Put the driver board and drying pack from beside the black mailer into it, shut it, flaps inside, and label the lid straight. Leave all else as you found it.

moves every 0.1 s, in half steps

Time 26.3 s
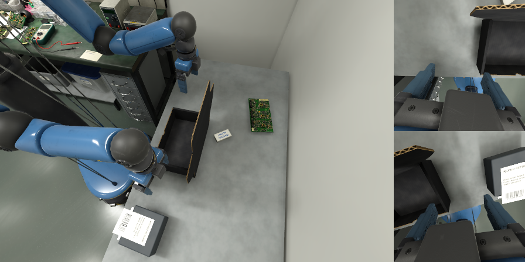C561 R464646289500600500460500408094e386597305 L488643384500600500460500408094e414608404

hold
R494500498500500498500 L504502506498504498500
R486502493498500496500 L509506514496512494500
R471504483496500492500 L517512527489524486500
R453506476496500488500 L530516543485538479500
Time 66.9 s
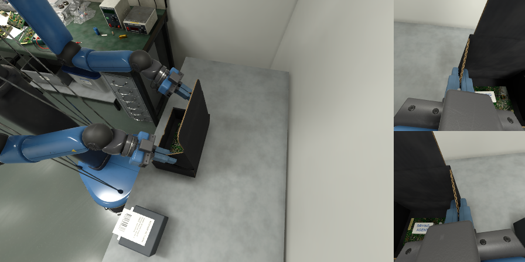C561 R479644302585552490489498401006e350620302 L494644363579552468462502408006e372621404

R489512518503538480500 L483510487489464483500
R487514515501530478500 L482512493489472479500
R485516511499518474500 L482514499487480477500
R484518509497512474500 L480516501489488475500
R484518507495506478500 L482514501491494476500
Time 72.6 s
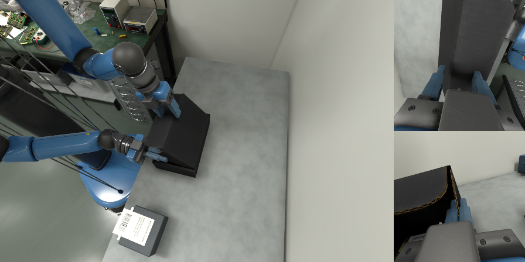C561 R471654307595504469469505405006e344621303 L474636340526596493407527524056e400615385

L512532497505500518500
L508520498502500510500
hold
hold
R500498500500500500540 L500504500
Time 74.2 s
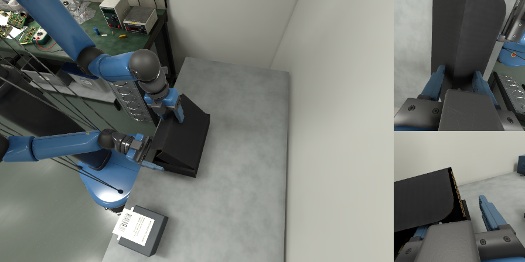C561 R471653307595503469469505405076e345621303 L475641339516599495405517525056e405613383

R484500505
R465498512
R445498517
R438502505491496512500 L502506500500500496500
R441506485479494525500 L502510502500500492500
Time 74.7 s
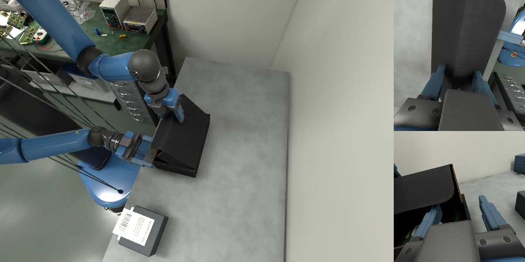C561 R459654310595506470470501405076e334621300 L475641339516599495405517525056e404613383

R449504470468492533500 L500520502498500490500
R460502462464488536500 L498530502497500486500
R468500458464486534500 L498538502497500488500
R474500457464488532500 L500542502498500492500
R478502455465490530500 L504544500498500492500
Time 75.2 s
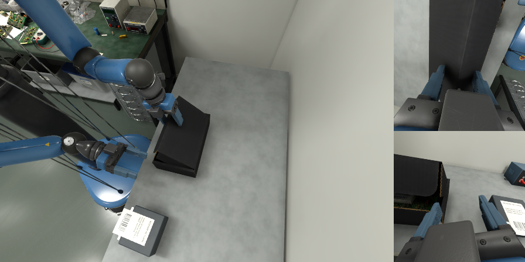C561 R448654299592528474485464408076e318618297 L474648340524597493406525525056e398616387

R480502455467490528500 L504542500498500492500
R480504453469488529500 L502532500498500492500
R482502453469486529500 L502522500
R480502453467486528500 L502514500500500496497
R480502451467486528500 L504510500500500498496
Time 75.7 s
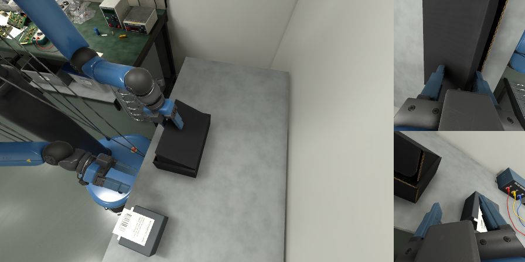C561 R442654286586544474509437423076e313617302 L473655340529595492408530524057e394618390

R480502447467482528500 L504506500500500500508
R479502445469480531500
R479502445469476531500
R477500445467472530500
R475500441466470532500
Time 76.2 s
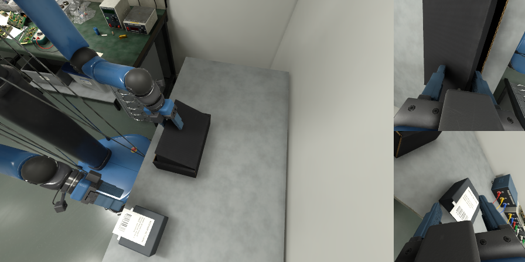C561 R436655273578558475538425447076e314617309 L473655340529595492408530524055e393618390

R475500439468468533500
R478500447473472527500
R486500463481480519500
R493500482490490510500
R498500494496496504500
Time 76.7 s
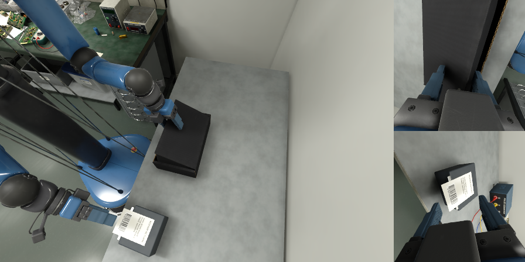C561 R430654260569569478565428477076e321618312 L473655340529595492408530524056e394618390

hold
hold
L504504500500500500504
R502502498 L506508498
R504504498 L506514498
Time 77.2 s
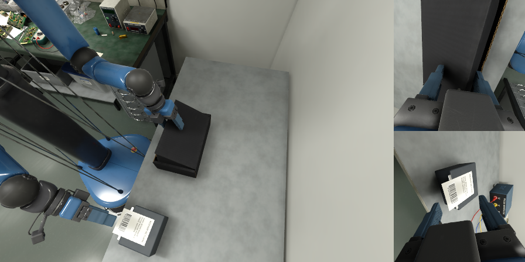C561 R430655259568569477566428478076e321618312 L474656340528596492408529524061e394618390

R506506498 L502518498500498494500
R508508496 L496524500498498492500
R510510496 L492522502500500500500
R512512497 L488520501503500512500
R512514495 L490520502505500520500
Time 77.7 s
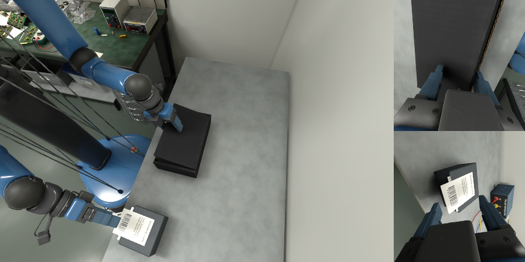C561 R433657258568569477566428478076e323619311 L472661340527596493407527524061e392618391

R512516495 L492518502505500524500
R512514495 L496516502507500524500
R510510496 L498514500507500524500
R510510496 L498512500505500522500
R510510496 L500510500505500518500
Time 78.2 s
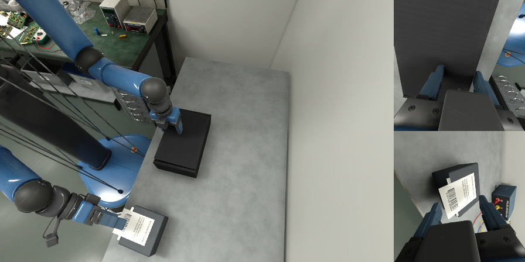C561 R436661257568569477566428478076e326620309 L470664340505600498403506525060e401615386

R510510496 L502510500505500516500
R508508496 L502508500503500516500
R506506498 L502506500503500516500
R506504498 L502506500503500514500
L502506500504500510500
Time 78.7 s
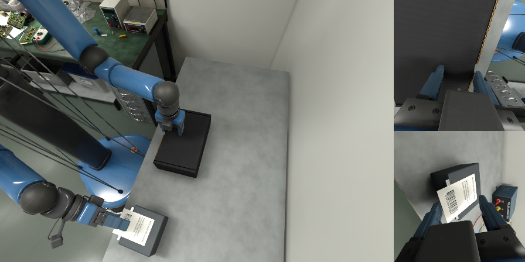C561 R438663256568569477566428478076e327620308 L471666340491600502404491525060e408611382

R502502500 L502504500502500506500
hold
L502502500
L502490500
L502476500
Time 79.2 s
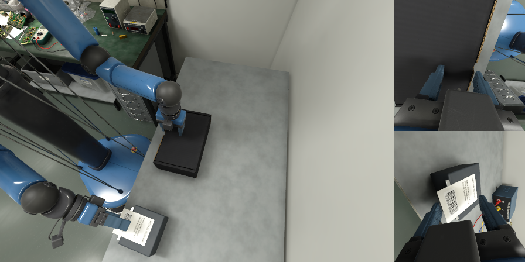C561 R438663256568569477566428478076e328620308 L471665340489599502404489525060e410611381

L502466500
L500468500
L498480500
hold
hold
hold
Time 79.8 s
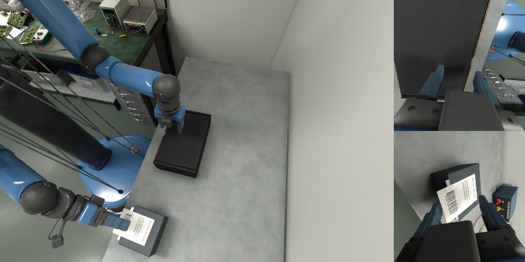C561 R438663256568569477566428478076e328620308 L471658340489599502404489525060e410610381

hold
hold
R500500500500500500460 L500498500500500500460
R500500500500500500460 L500498500500500500460
R500500500500500500460 L500500500500500500460
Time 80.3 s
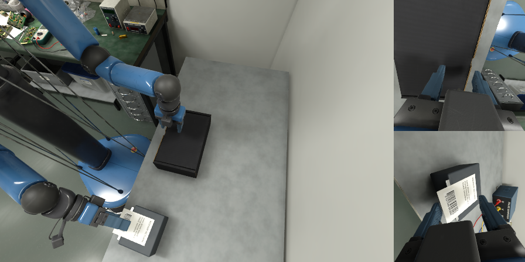C561 R438663256568570477566428478076e328620308 L471658340489599502404489525049e410610381

L500500500500500500460
L500500500500500500460
hold
hold
R500498500500500500460
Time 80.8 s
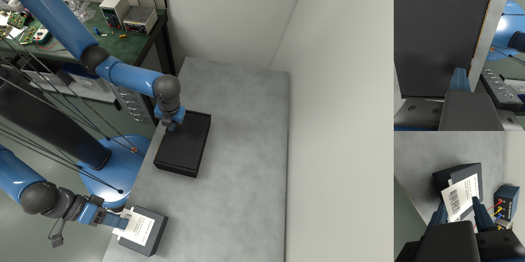C561 R437663257568570478567429478043e327620308 L471658340489599502404489525000e410610381

R506494498500500498460
R504502498500500500464
hold
hold
hold
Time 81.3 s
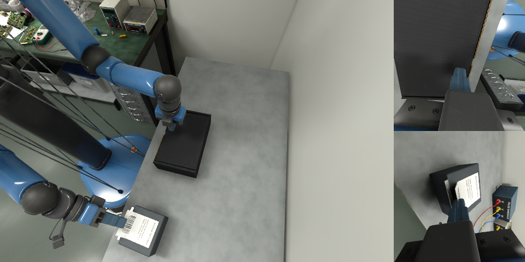C561 R439663256568569478566428478000e328620308 L471659340489599503404489525000e410610381

hold
R496498502 L504498502
R496494502 L510496502496500500500
R498480502 L524494505492500500500
R500464500 L540492510488498499500
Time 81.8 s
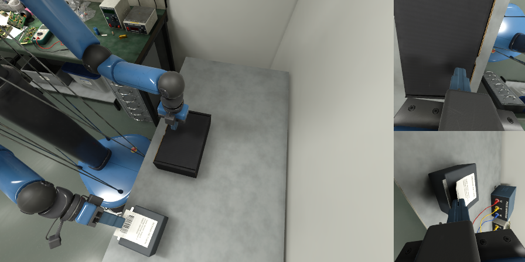C561 R438659256568570478566428478000e328620308 L475658341489599498404490525000e412610381

R500456500 L549488512484498499500
R502452502 L555488515482498499500
R509450518498500498500 L559486515480498499500
R522446543498496492500 L559486515480498499500
R535452570496494490500 L557486513480498499500
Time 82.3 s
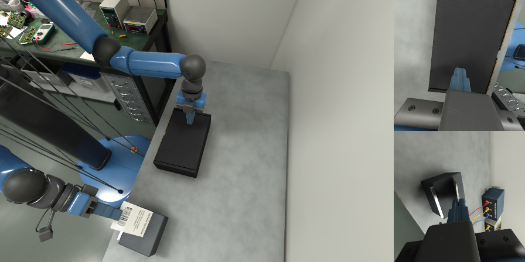C561 R441645263571567478564426480000e327620307 L491654345490597480403495525000e421605385

R546464588496496490500 L557486513480498499500
R551480599498496490500 L555486515482498499500
R553494601498498490500 L553488515482498497500
R553502601498498492500 L543490512486498497500
R553504603498496492500 L530492507492500500500
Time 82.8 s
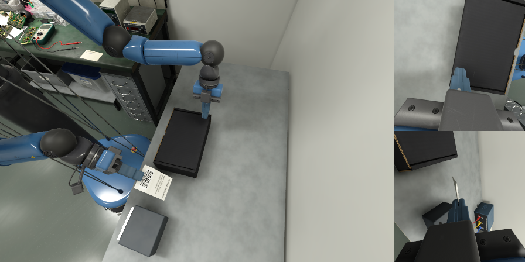C561 R456642290577560478558420484000e330620302 L504651348491593465403499524000e432599389

R553502603498496492500 L514496503496500500500
R551502601498494492500 L504498500
R551504601498494492500
R553508601498496492500
R551510601500496492500
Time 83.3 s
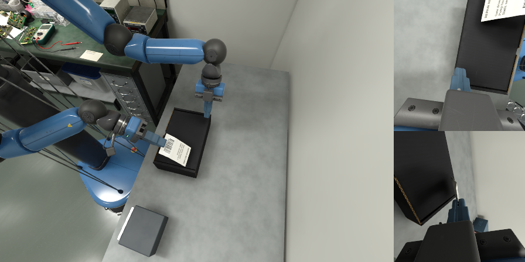C561 R471644319582553479552415488000e346621304 L505651348491593464403500524000e433597389

R550512596500498494500
R540512578498500496500
R526508551498500496500 L500498500
R513504529
hold
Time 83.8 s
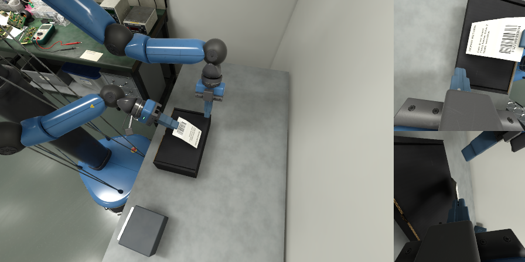C561 R479646334584550479549413488000e358619311 L506651348491593464403500524000e433597389

hold
hold
hold
hold
R498504502 L496502496502500500500
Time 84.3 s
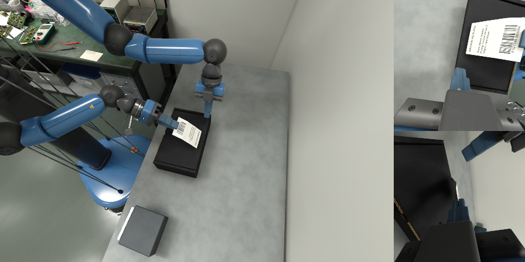C561 R478646334584550479549413488000e358619311 L506651348491593464403500524000e433597389

R494510504 L491506488506500498500
R488516503500502500500 L481510477514500497500
R484522503 L474512467520502495500
R482528503 L468514460524502493500
R482530505 L464516456526500493500
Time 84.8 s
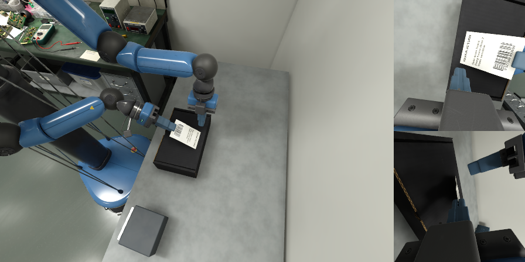C561 R475652335584550478549413488000e356619310 L499654340495598481403500524000e429600383

R482532505 L464518456526500493500
R484534503 L468518458526502493500
R488534503 L474522467520502495500
R494528502 L481528479514500497500
R496520502 L488530489
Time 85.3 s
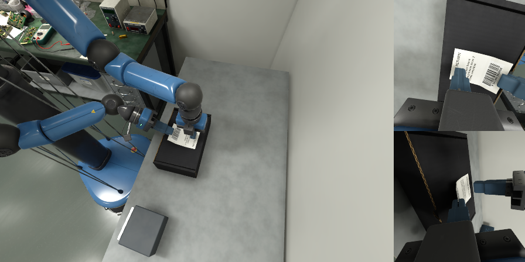C561 R472661336584550478549413488000e354619310 L492661331500600500403500525000e424600374

R498512502 L496526498
L498522502500500500500
L498520500
R500500500 L498514500
L500506500
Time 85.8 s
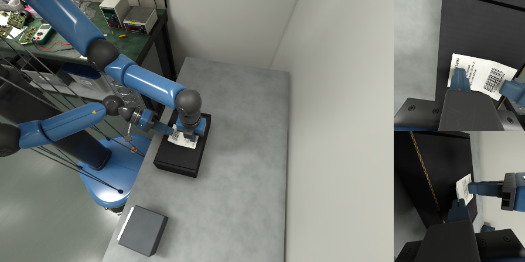C561 R471662336584550479549413488000e354619310 L491666331500600500403500525000e424600373

L500506500
hold
hold
R500500500500500500510
R500500500500500500508
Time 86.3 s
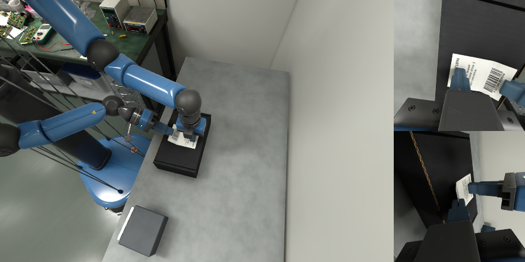C561 R471662336584550479548413487002e354619310 L491666331500600500403500525000e424600373

hold
hold
R496500500
R492498502
R484498503
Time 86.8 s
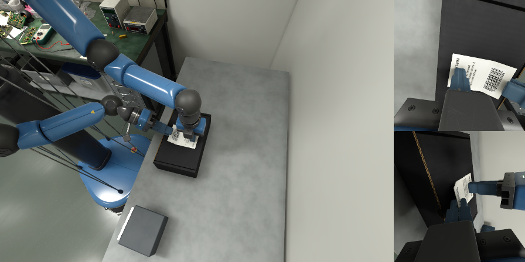C561 R470662337584550479548413488007e353620310 L491666331500600500403500525000e424600373

R474498507
R466492500 L498500500
R461484488 L496490502
R457478470 L486482503
R458470452 L472482507
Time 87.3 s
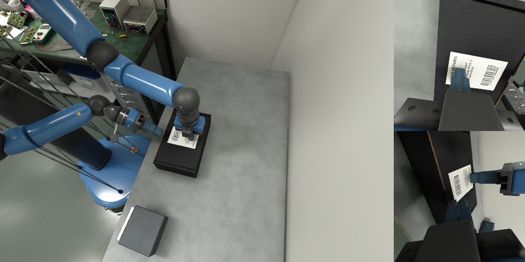C561 R460658333584550479549413488007e344621304 L489664332500600500403500525000e422601374

R461466442 L461494510
R464468446 L464506508
R472474457 L474514507
R483482471 L490520504
R493490484 L500516500
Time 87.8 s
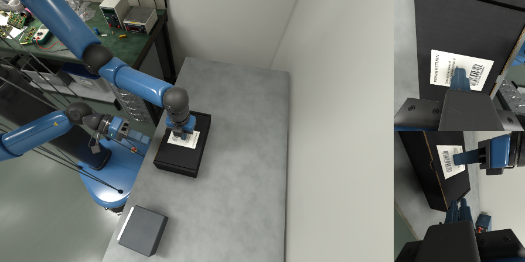C561 R452651321584550479548413488007e332621298 L482666334500600500403500525000e415606377

L500508500
L500498500
L498488500
L486484503
L468486508
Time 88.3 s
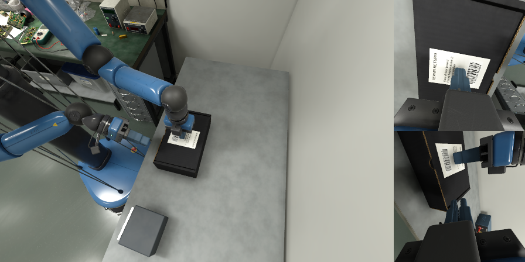C561 R452651321584550479548413488007e331620297 L480664334500600500403500525000e414607378

L459494510
L461506510
L472514509
L488518503
L500516500
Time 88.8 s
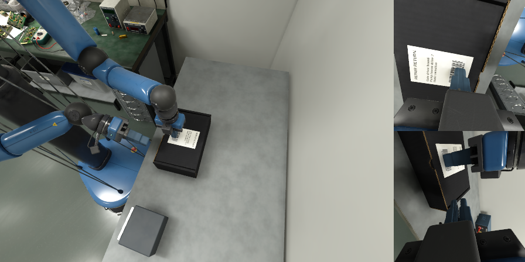C561 R452651321584550479548413488007e331620297 L473666336500600500403500525000e407612381

hold
L500498500
L500486500
L502482500
L500488500
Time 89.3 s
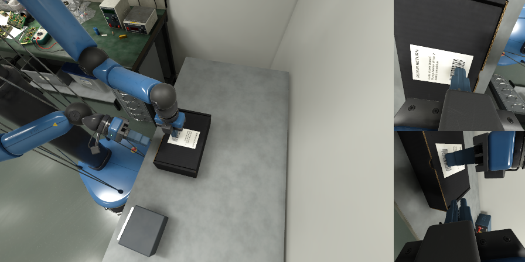C561 R452651321584550479548413488007e331620297 L473664336500600500403500525000e407612381

hold
hold
hold
R498496494500500500540 L502488500500500500540
R499492488500500500540 L502474500500500500540
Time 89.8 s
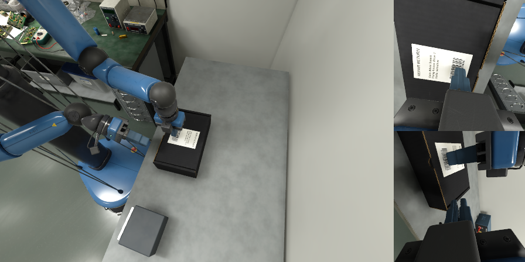C561 R452650320584550479548413488007e331620297 L473662336500600500403500525000e407611381

R495484480500500500540 L502456510500500500540
R491476472500500500540 L503442526500500500540
R490472463500500500540 L508442550498500496540
R488468459500500500540 L511450571494500490540
R488464457500500500540 L514456581493500486540
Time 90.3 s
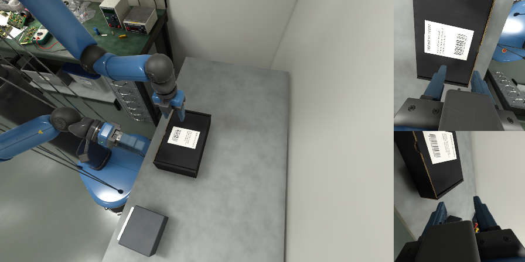C561 R449643310584550479549414488062e325620296 L475648348505600497403506525058e406613386

R488464457500502500539 L516460583495500484540
R490470461 L514464579497500482529
R492476468 L515466571497500484500
R495482478 L512476553498500490500
R497488486 L506486532500500494500
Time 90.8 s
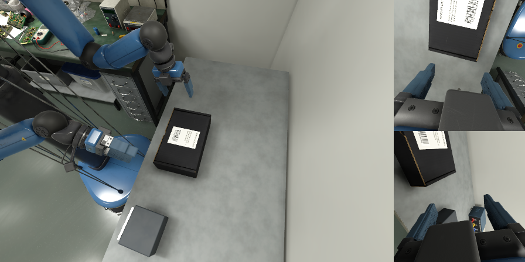C561 R447636302584550479549414487094e321619297 L479639367518598493405520524094e400616394

R498494492 L503494514
hold
hold
hold
hold
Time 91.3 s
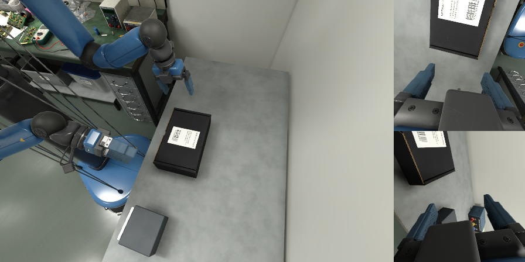C561 R447636301584550478549414487094e320619298 L479639368519598493405520524094e400617395

hold
hold
hold
hold
hold
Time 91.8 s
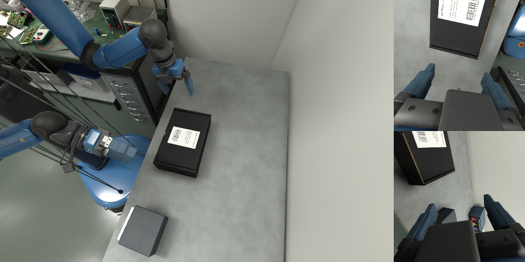C561 R447636301584550478549414487094e320619298 L479639368519598493405520524094e400617395

done
